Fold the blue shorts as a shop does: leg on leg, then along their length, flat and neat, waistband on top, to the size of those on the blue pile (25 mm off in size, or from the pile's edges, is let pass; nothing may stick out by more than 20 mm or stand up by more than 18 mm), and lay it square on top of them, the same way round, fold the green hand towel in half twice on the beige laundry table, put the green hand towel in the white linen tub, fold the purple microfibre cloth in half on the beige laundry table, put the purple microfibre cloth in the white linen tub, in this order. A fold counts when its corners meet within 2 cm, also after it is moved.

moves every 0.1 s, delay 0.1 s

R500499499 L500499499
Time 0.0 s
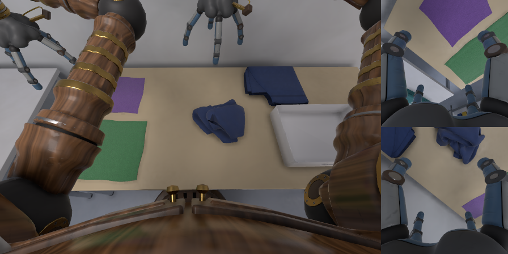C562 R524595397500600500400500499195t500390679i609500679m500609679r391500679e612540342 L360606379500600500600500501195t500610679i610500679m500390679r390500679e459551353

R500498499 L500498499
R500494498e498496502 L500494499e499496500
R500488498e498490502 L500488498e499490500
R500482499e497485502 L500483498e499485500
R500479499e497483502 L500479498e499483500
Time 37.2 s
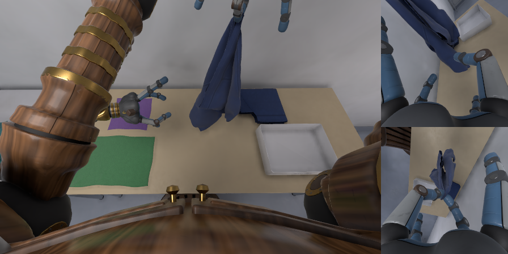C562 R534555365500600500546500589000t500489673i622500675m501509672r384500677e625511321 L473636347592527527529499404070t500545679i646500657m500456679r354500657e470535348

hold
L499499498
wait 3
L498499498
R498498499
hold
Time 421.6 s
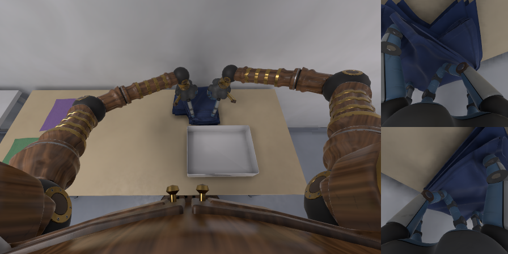C562 R541701411486596525401484504000t500495678i619502676m500508678r385500677e624592331 L500701410514595527403518485000t500505677i622500674m500493677r381500676e404620333

R505500499 L504500500i494500503r503500501
R505500499 L504500500
R504500500 L504500499
R503500499 Lt500474480
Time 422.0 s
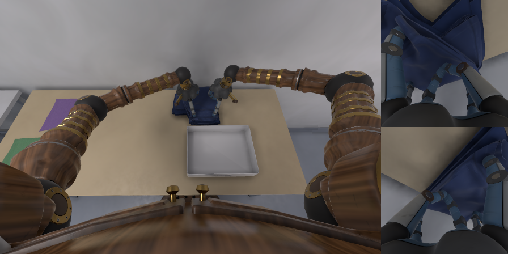C562 R543701411486596525401484504000t500495678i618503676m500508678r385500677e625592330 L502701410514595527403518485000t500505677i618501676m500493677r384500677e406620333

L501500499
hold
Ri498497501
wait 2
R501500498 L499500498
R501500497 L499500497
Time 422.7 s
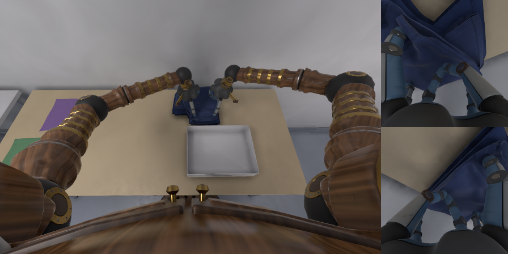C562 R543701410486596525401484505000t500495678i618503676m500508678r385500677e626592330 L502701410514595527403518485000t500505677i617501676m500493677r384500677e406620333

R501500496 L499501496
R501500495 L499501494
R501500494 L500500493
R500500494 L500500493
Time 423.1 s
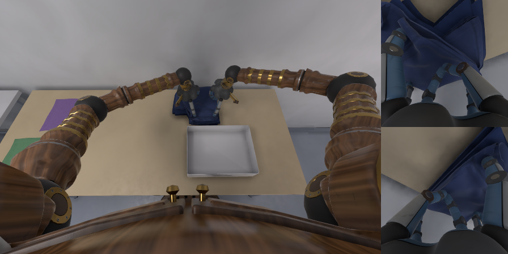C562 R544701409486596525401484505000t500495678i615503677m500508678r385500677e627592329 L502701409514595527403518485000t500505677i615500677m500493677r384500677e405621333

R500500494 L500501493
R500500494 L499501494
R500500494 L499501495
R500501495 L499501495
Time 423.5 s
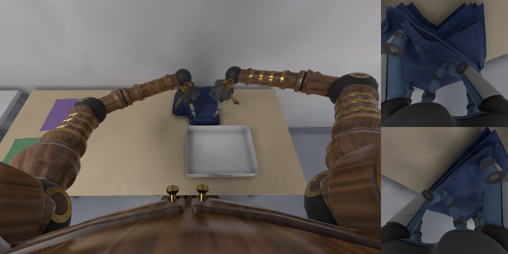C562 R544701408486596525401484505000t500495678i613503678m500508678r385500677e628592328 L502701406514595527403518484000t500505677i613499678m500493677r384500677e404621332

hold
hold
hold
L499492498
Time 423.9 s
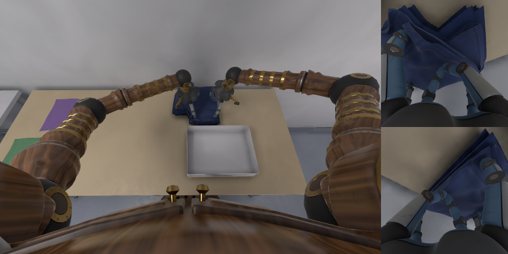C562 R544701407486596525401484505000t500495678i613503678m500508678r385500677e628592327 L502701406514595527403519484000t500505677i612499678m500493677r384500677e404622331

L499484498
R499500497 L499483499
L499486499e500491506
L498492499499503501500
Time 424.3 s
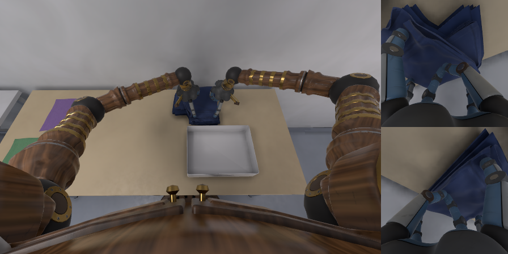C562 R544701407486596525401484505000t500495678i613503678m500508678r385500677e628592327 L502696405514595528403518485000t500505677i615500677m500493677r384500677e403620332

L496497500498505502500
L493500500497506502500
L490500499497506502500t500480484i493500503m500531475r508500503
L487500499497506502500t500485489i491500503m500524483r509500504
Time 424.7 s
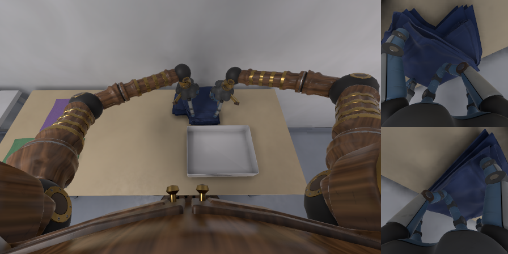C562 R544701407486596525401484504000t500495678i613503678m500508678r385500677e628592327 L500694405513596524402516490000t500505677i615500677m500493677r384500677e402617334

L486500499497506502500t500477482i496500502m500535471r505500502
L484500500497506502500t500474480i502500499m500537468r498500499
L482501500497507502500i505500498r495500498
L482501500497507502500i505500498r495500498
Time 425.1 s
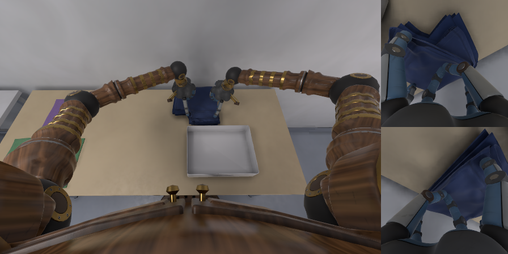C562 R544701407486596525401484504000t500495678i613503678m500508678r385500677e628592327 L494695406512597519401512499000t500506677i610500680m500493677r391500679e400615334

L483501499497506503500t500480485i496500501m500530476r504500502
L484502499497506503500t500486489i491500503m500522483r509500503
L485502500497507502500t500492494i491500503m500513490r509500503
L487503500497507502500t500499498i491500503m500504497r509500503e500493504
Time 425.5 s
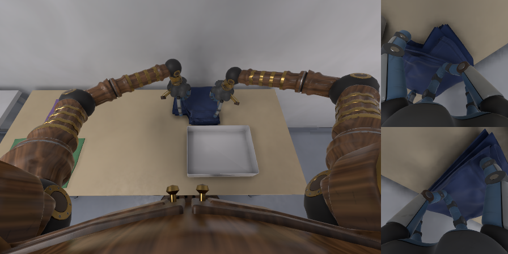C562 R544701407486596525401484504000t500495678i613503678m500508678r385500677e628592327 L487696406510599513401509509000t500506677i608500680m500493677r391500680e397613334

L489504500498507501500t500503500i503500499m500498500r498500499
L490507501499507501500i514500495r486500495
L491509501500506500500t500504502i543500476m500496503r457500476
L493511500501506500500m500496503
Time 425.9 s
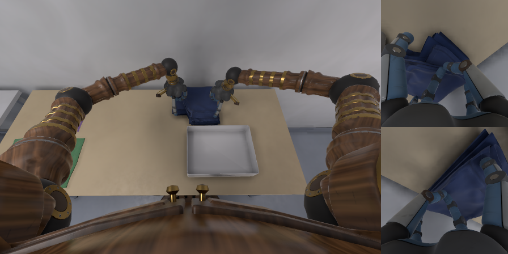C562 R544701407486596525401484504000t500495678i613503678m500508678r385500677e628592327 L482698406509599509402507519000t500510677i608500680m500491677r392500680e396611334

L495512499500506500500t500502501m500498502
L498513499500504500500t500499500m500502500
L500514499t500498500m500503500
L500515499m500504500
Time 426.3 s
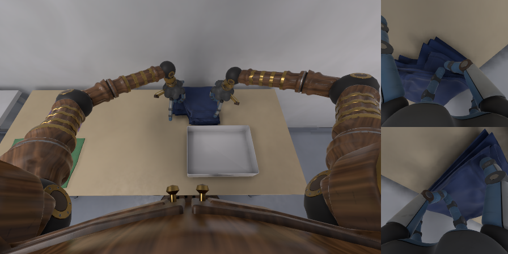C562 R544701407486596525401484504000t500495678i613502678m500508678r385500677e628592327 L480704407510599509404507528004t500512678i645500658m500488679r355500658e396613333

L499514499t500497500m500504501
L498509499500501500500m500505501
L496509500500502500500t500496497i499500501m500509494r501500501
L494510501500503501500t500484489i495500504m500525481r505500504
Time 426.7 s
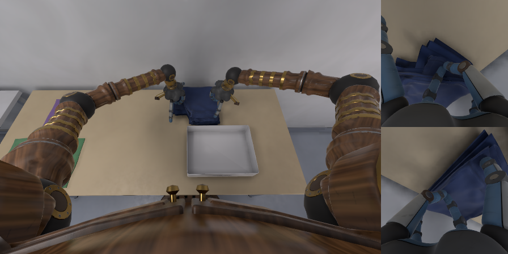C562 R544701407486596525401484504000t500495678i613502678m500508678r385500677e628593328 L480708407510599509404507528000t500509679i645500658m500493680r355500658e396615333

L492509501500504501500t500475482i492500506m501537467r508500506
L491508502500505501500t500474481i492500506m501540465r508500506e501498502
L490507502500505501500i492500506r508500506e501497502
L490507502500504501500t500475482i492500505r508500506
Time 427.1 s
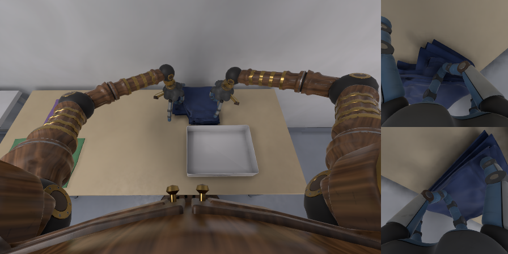C562 R544701407486596525401484504000t500495678i614502678m500508678r385500677e628593328 L479708408511599508407508535000t500506676i638500663m498494678r362500664e395614334

L490507502500504501500i492500505r508500505
L490507502500504502500i492500505r508500505
L492507501500503502500i493500504m503541465r508500505
L493507500i493500504r508500505
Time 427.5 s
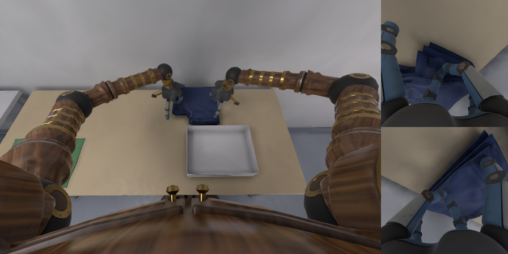C562 R544701407486596525401484504000t500495678i614502678m500508678r385500677e628593328 L477708409512599508409508541000t500506676i629500669m497493678r371500670e395613334

Li494500504r509500505
Li495500503
Li494500503
Li494500503r504500502
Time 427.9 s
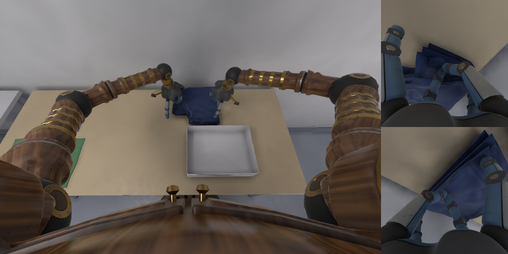C562 R544701407486596525401484504000t500495678i614502678m500508678r385500677e627593328 L477708409512599508410508542000t500506676i621500674m497493678r379500675e394613333

hold
hold
hold
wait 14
L495500499
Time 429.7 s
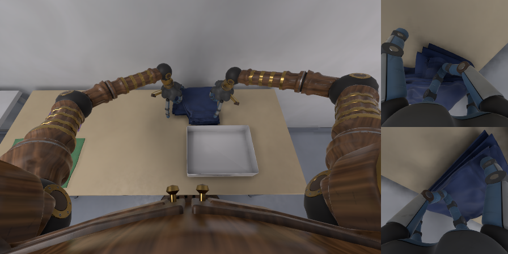C562 R544701407486596525401484504000t500495678i614502678m500508678r385500677e628593328 L477708409512599508410508542000t500506676i615500677m497493678r381500676e394613333

L495492499i501500500m503541466
L498486499t500482488i508500496m502531476r494500497
L499481498t500495497i517500491m502512491r484500490
L500482498499499500500t500507502i522500486m502494500r476500484
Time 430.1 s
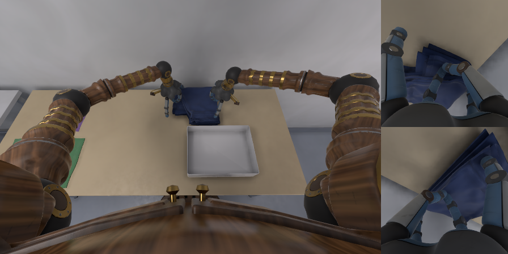C562 R544701407486596524401484504000t500495678i615501677m500508678r385500677e628592327 L476704408511599507410507542000t500506677i620500675m498493679r379500675e394612333

L501484498499498499500t500505502i520500486m502496500r480500486
L503486496498496499500t500509502i515500489m502491501r487500490e500494503
L505488492497495498500t500504501m501496501e501495503
L509489488497494498500t500507500m500493500
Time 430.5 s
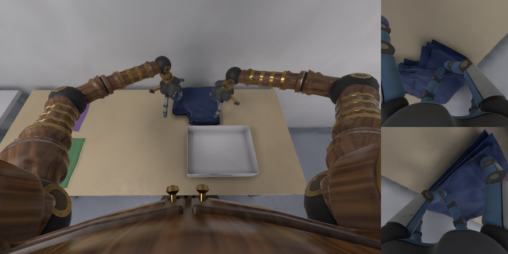C562 R544701407486596525401484504000t500495678i614502678m500508678r385500677e628592327 L477697407512599506408509538008t500514679i644500659m500487679r356500659e392609334

L511489485497493498500t500502500m500498500
L514490483497494498500t500506500m500493500
L515492482497494498500t500502500m500497500
L515494481497494498500t500506500m500493500
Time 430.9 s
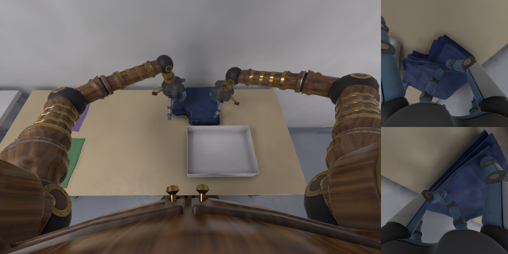C562 R544701407486596525401484504000t500495678i614502678m500508678r385500677e628592327 L482693401515599503405513528019t500519679i646500657m500481679r354500658e391609333

L515496482497493497500t500502500m500497500
L514498483497493497500t500505500m500495500
L514499484498494497500t500503500
L513500485498495497500t500503500m500496500
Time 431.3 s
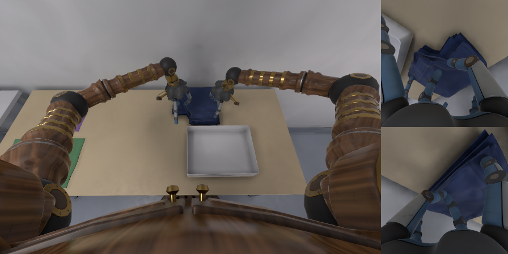C562 R544701407486596525401484504000t500495678i614502678m500508678r385500677e628592327 L489692393518598500403518517028t500524679i646500657m500476678r354500658e392612332

L513500485498495497500t500502500e503506498
L513501485499494498500t500502500e503506498
L513502485499494498500t500502500m500498500e504508497
L513502486499495497500e504509497
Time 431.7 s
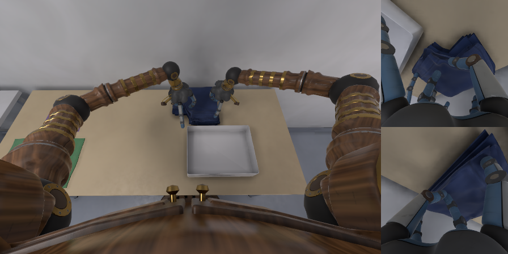C562 R544701407486596525401484504000t500495678i614502678m500508678r385500677e628592327 L495692387522598500403522508034t500527679i646500657m500473679r354500658e392615330

L513502487499495497500t500501500m500498500
L512503487499495498500t500501500
L510503488499496498500
L506502493
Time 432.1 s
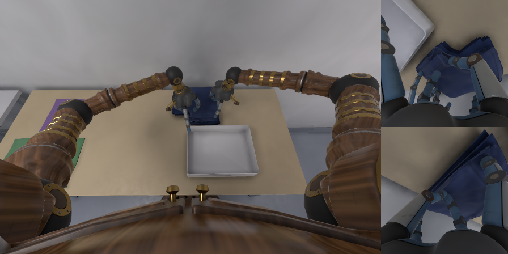C562 R544701407486596525401484504000t500495678i614502678m500508678r385500677e628592328 L501693381525597500403525500038t500528679i646500657m500471678r354500658e393619328

hold
hold
hold
hold
L500502498500500501500t500498499m500502499
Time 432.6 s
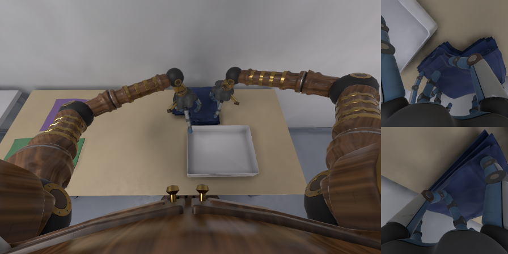C562 R544701407486596525401484504000t500495678i614502678m500508678r385500677e628592328 L502694380526597500403526499038t500529679i646500657m500471679r354500658e393621327

L501506498500500503500t500495498i497500503m500506497r504500503
L501509498500500503500t500499500i499500500m500501500r500501500
L502509498500500504500t500497499i498500502m500505498r503500502
L501509498500500504500t500502501i502500498m500497502r497500498
